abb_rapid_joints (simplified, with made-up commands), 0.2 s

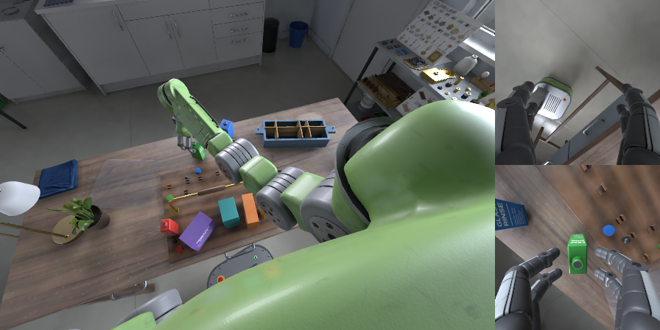R joints -12 33 29 42 134 128 17, 630 -77 116, 0 -1 -100, -63 78 -1, 51, tips 19 -34 147, 18 33 147, -18 33 147, -18 -34 147. L joints 93 -21 78 52 126 140 -120, 63 598 124, 0 0 -100, 89 45 0, 126, tips 18 74 147, 18 -74 147, -18 -74 147, -18 74 147. Torso joints 802. Base. Head -30 60. Camera 90 -31 772, 43 -25 -87, -50 -87 0
T_ROB_R: MoveAbsJ [-12.4,32.5,28.5,41.5,133.8,128.4,17.4], v10, fine, tool0;
T_ROB_R: g_MoveTo 51.0;
T_ROB_R: Set_thumb [18.9,-33.7,146.9];
T_ROB_R: Set_index [18.4,33.3,146.7];
T_ROB_R: Set_middle [-18.4,33.5,146.8];
T_ROB_R: Set_ring [-18.4,-33.5,146.5];
T_ROB_L: MoveAbsJ [92.7,-21.4,78.4,52.0,126.0,140.2,-120.0], v10, fine, tool0;
T_ROB_L: g_MoveTo 126.1;
T_ROB_L: Set_thumb [18.4,74.0,146.6];
T_ROB_L: Set_index [18.4,-74.1,146.5];
T_ROB_L: Set_middle [-18.4,-74.1,146.5];
T_ROB_L: Set_ring [-18.4,74.1,146.5];
Set_torso [802.2];
Set_base [0.0,0.0,0.0];
Set_head [-30.0,60.0];

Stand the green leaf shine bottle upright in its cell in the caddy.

T_ROB_R: MoveAbsJ [-12.4,32.8,26.0,41.9,136.0,125.0,19.5], v100, fine, tool0;
T_ROB_R: g_MoveTo 50.9;
T_ROB_R: Set_index [18.4,33.6,147.1];
T_ROB_R: Set_middle [-18.4,33.7,147.0];
T_ROB_R: Set_ring [-18.4,-33.1,147.0];
Set_base [0.1,0.0,0.0];
